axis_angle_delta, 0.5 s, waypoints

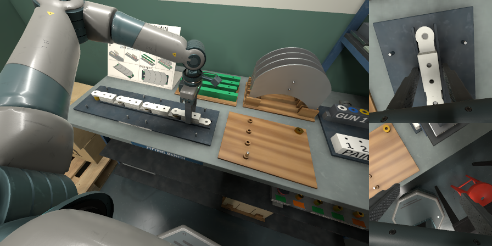R 419 -282 312, 7 -10 -99, -54 -84 4, 128. L 559 215 41, -1 1 -100, -99 -12 1, 50. Base. Head 26 48. Camera 126 34 512, 61 29 -74, 43 -90 0

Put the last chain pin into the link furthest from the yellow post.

right position: 0.0 0.0 0.0
left position: 0.0 -0.1 2.1; rotation: -0.41 -0.82 0.39 0.7; gripper: 5.0
base: 0.0 0.0 0.0
